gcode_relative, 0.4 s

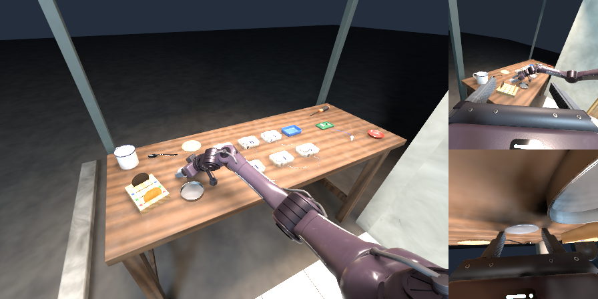R 777 -146 15, 66 39 -64, -51 86 0, 74. L 477 331 321, 46 -88 -7, -87 -47 13, 110. Camera 134 -35 597, 72 -34 -60, -42 -91 0

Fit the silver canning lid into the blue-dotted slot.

T1 G91 G1 X0.6 Y0.2 Z-0.1 A0.2 B0.1 C-0.3 S62.9
